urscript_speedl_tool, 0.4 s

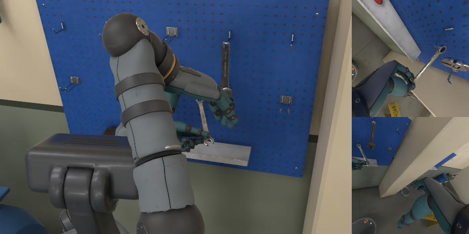R 5 389 565, 0 100 0, 88 0 47, 96, tips 15 -12 123, 21 106 124, 4 106 125, -13 107 122, -28 104 102. L 42 672 929, 98 7 -17, -2 -87 -49, 0, tips 15 -40 124, 23 -55 125, 6 -54 125, -10 -43 56, -22 -42 51. Camera 842, -3 54 84, 100 6 0

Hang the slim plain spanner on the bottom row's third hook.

speedl(in_tool([-0.001, 0.000, 0.000, 0.00, 0.00, 0.00]), a=5) # right
rq_move(0) # right
set_thumb([0.000, 0.000, 0.000]) # right
set_index([0.000, 0.000, 0.000]) # right
set_middle([0.000, 0.000, 0.000]) # right
set_ring([0.000, 0.000, 0.000]) # right
set_little([0.000, 0.000, 0.000]) # right
speedl(in_tool([-0.003, -0.031, 0.004, 0.00, -0.01, -0.01]), a=5) # left
rq_move(255) # left
set_thumb([0.000, 0.000, 0.000]) # left
set_index([0.000, 0.000, 0.000]) # left
set_middle([0.000, 0.000, 0.000]) # left
set_ring([0.000, 0.000, 0.000]) # left
set_little([0.000, 0.000, 0.000]) # left
